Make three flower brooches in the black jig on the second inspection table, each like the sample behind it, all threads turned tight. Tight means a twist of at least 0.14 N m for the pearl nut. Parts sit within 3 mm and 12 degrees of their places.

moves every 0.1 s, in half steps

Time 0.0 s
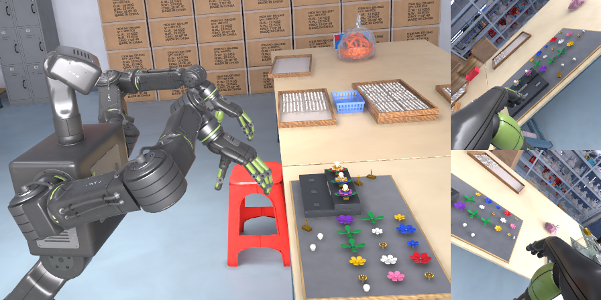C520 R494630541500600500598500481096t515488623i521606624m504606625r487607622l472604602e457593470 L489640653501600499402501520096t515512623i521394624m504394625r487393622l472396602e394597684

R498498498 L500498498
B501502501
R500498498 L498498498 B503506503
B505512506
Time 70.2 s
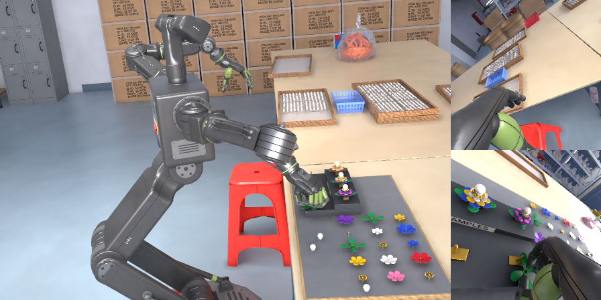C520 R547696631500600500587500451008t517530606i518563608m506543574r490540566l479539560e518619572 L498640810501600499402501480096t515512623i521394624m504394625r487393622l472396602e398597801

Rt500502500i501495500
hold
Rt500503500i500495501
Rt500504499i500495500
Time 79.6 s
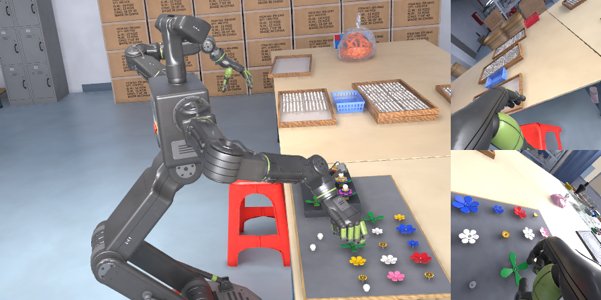C520 R564694573500600500566500425014t517526606i517567608m506543575r490540566l479539560e484620554 L498639810501600499402501480096t515512623i521394624m504394625r487393622l472396602e398597801

R513516504
R515522506
R511522504
R506520501
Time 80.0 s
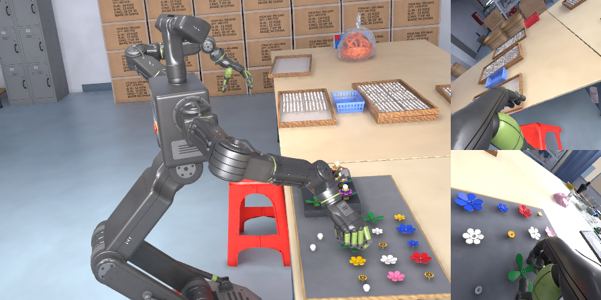C520 R566699574500600500566500425014t517526606i517567608m506543575r490540566l479539560e489620556 L498639810501600499402501480096t515512623i521394624m504394625r487393622l472396602e398597801

R502516502
R500510500
hold
hold
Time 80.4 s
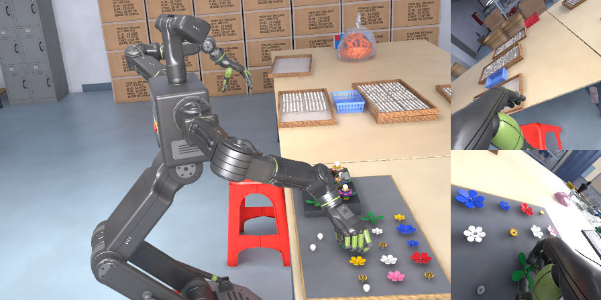C520 R566701574500600500566500425014t517526606i517567608m506543575r490540566l479539560e490620556 L498639810501600499402501480096t515512623i521394624m504394625r487393622l472396602e398597801

Rt501505500i501495500
hold
Ri501495500
Ri500495500
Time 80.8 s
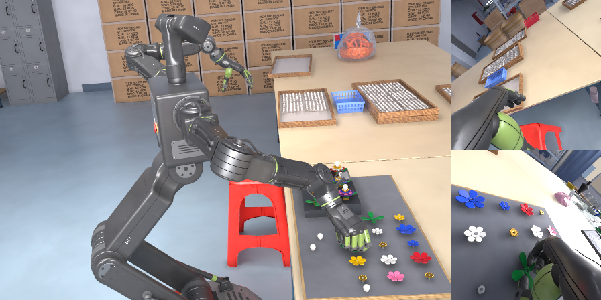C520 R566701574500600500566500425008t518530607i518563608m507543575r490540566l479539560e490620556 L498639810501600499402501480096t515512623i521394624m504394625r487393622l472396602e398597801

Rt500502500i500495500
Rt500503500i501494500
Rt500504499i501494499
Rt500505499i501494499
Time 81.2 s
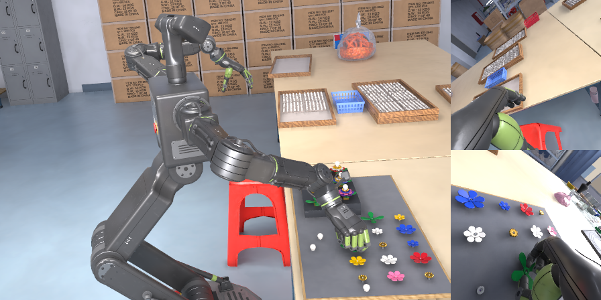C520 R566701574500600500566500425006t517530607i518559609m507543575r490540566l479539560e490620556 L498639810501600499402501480096t515512623i521394624m504394625r487393622l472396602e398597801

Rt500505499i501493499
Rt500505499
Rt500506499i501492498
Rt500502498i500496497
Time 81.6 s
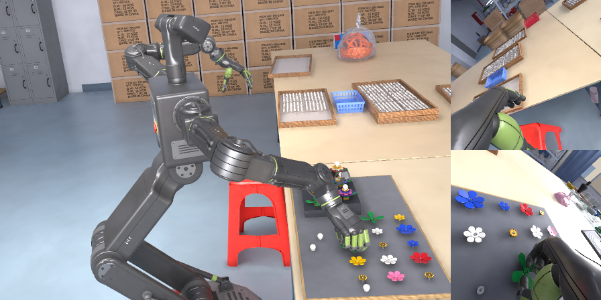C520 R566700574500600500566500425005t517531608i518558610m507543575r490540566l479539560e490620556 L498639810501600499402501480096t515512623i521394624m504394625r487393622l472396602e398597801

Rt501504497i501494496m500500498r500500499l500500499
Rm500500497r500500497l501500497
Rm500500497
Rm500500497r500500497
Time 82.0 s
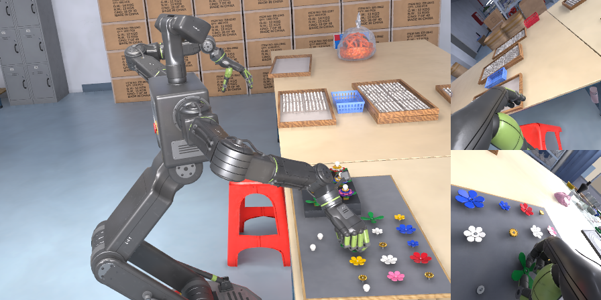C520 R566701574500600500566500425004t518532607i519558609m507543572r490540563l479539557e490620556 L498639810501600499402501480096t515512623i521394624m504394625r487393622l472396602e398597801

Rm500500497r500501498l500501498
hold
hold
R502492500
R502484500
